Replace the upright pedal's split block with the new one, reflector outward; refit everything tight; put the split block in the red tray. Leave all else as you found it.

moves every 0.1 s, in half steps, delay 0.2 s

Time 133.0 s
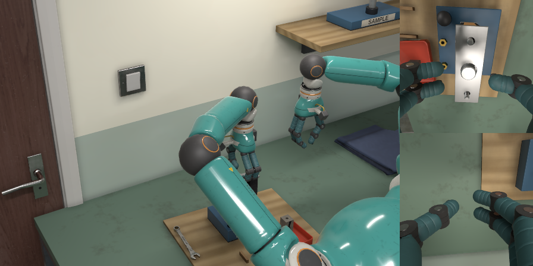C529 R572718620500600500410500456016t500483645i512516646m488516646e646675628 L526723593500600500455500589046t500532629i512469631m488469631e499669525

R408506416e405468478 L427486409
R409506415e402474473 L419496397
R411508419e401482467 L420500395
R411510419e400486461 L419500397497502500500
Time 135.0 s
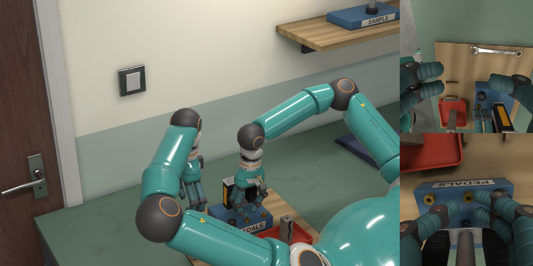C529 R532753585500600500411500455016t500483645i512516646m488516646e597678618 L491720550500600500456500590046t500532629i512469631m488469631e479675477

R500520500t500501500i500501500m500499500
R500510500t500503499i500498499m500497499
Rt500501501i500499501m500499501
Rt500501500i500500501m500499500
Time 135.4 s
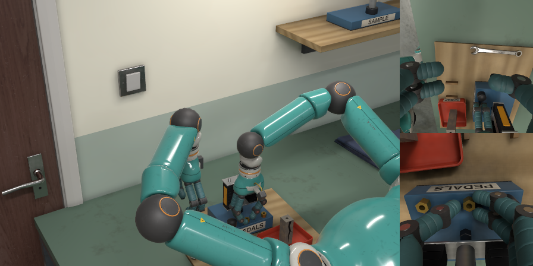C529 R532757585500600500411500455012t500486645i512515646m488514646e596680619 L491720550500600500456500590046t500532629i512469631m488469631e479675477

Rt500503499i500498500m500498499
Rt500504500i500496500m500495500
Ri500495500
hold
Rt500498500i500495500m500501500
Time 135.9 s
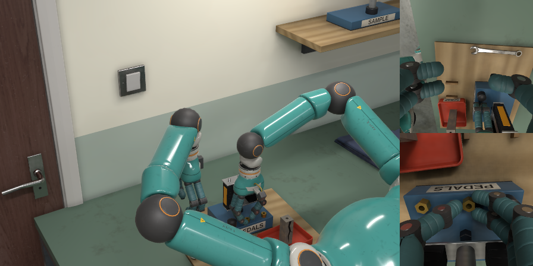C529 R532757585500600500411500455007t500488645i512513646m488512646e596680619 L491720550500600500456500590046t500532629i512469631m488469631e479675477

Rt500498500i500494500
hold
Ri500496499m500499500
Rt500504498m500497499
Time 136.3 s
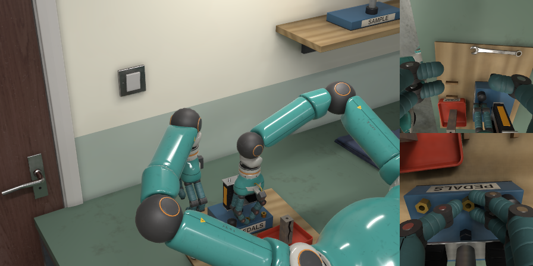C529 R532757585500600500411500455007t500486646i512509647m488511647e596680619 L491720550500600500456500590046t500532629i512469631m488469631e479675477

Ri500498498
Rt500504499
hold
hold
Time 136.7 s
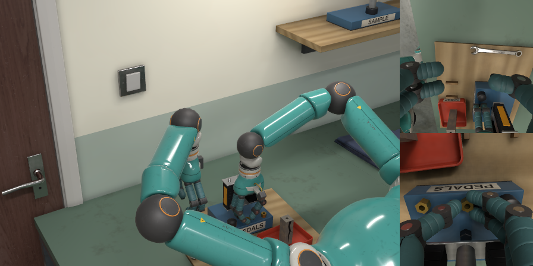C529 R532757586500600500411500455005t500487645i512508647m488510646e596680619 L491720550500600500456500590046t500532629i512469631m488469631e479675477

Rt500503499i500497499m500497499
hold
hold
R500478500
R500452500e509476492
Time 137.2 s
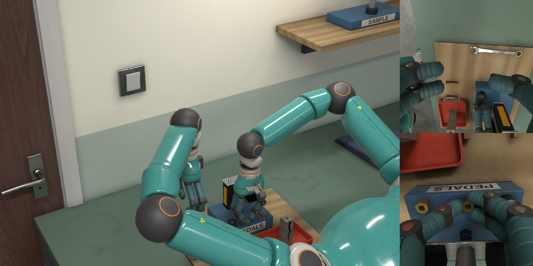C529 R532757586500600500411500455005t500487645i512508646m488510646e596680619 L491720550500600500456500590046t500532629i512469631m488469631e479675477

R500416500e516464487
R500390500500498500500e519456482
R500380500498490499500e517458478
R500380503500476500500e513464480
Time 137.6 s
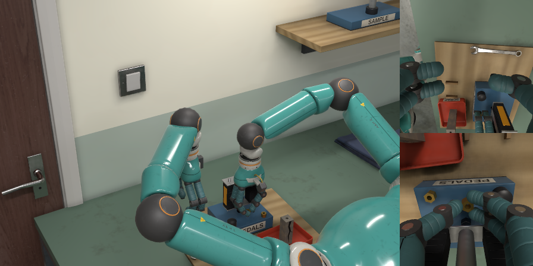C529 R532740586500600500411500455005t500487645i512508646m488510646e599673617 L491720550500600500456500590046t500532629i512469631m488469631e479675477

R501412511500444500500e508486493
R502450520500412500500t500504498e502506507
R503482525500392500500t500505498i500496498m500497499e499522517
R503496525500386500500e498528522
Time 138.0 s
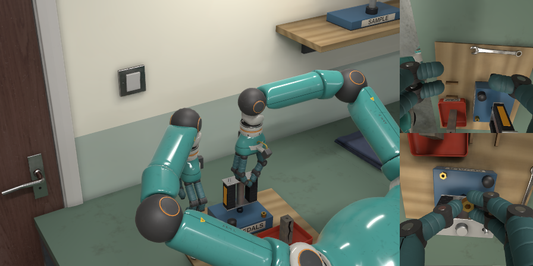C529 R532722587500600500428500431005t500487645i512508647m488510646e601670615 L491720550500600500456500590046t500532629i512469631m488469631e479675477

R504500524500384500500e498530522
R503500522499384502500i500496499e499530520
R503502522500384503500e501528518
R504500524500382503500e499526517
